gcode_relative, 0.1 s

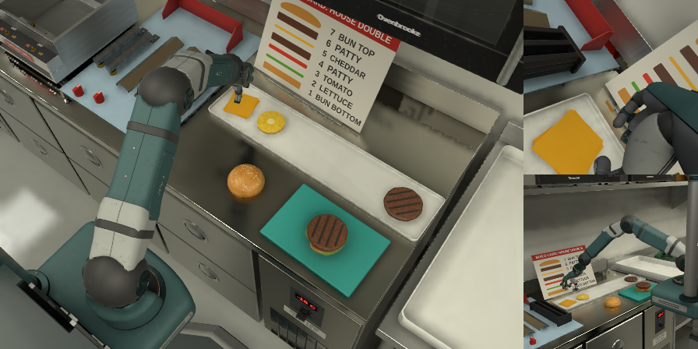R 711 245 83, -1 -1 -100, 94 34 -1, 26, tips 16 18 106, 16 75 108, 6 43 74. Base. Camera -46 -446 1207, 42 35 -84, 61 -79 -3

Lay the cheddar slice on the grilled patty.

G91 G1 X2.2 Y4.6 Z-0.6 A-0.1 B-0.2 C0.1 S26.3
